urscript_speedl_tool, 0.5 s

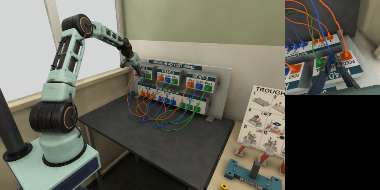R -26 338 1124, 36 82 45, -78 0 62, 13. Base. Camera 570, -1 41 91, 100 3 0

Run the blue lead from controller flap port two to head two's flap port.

speedl(in_tool([-0.001, -0.001, 0.000, 0.00, 0.00, 0.00]), a=5)
rq_move(209)
set_base([0.000, 0.000, 0.000])
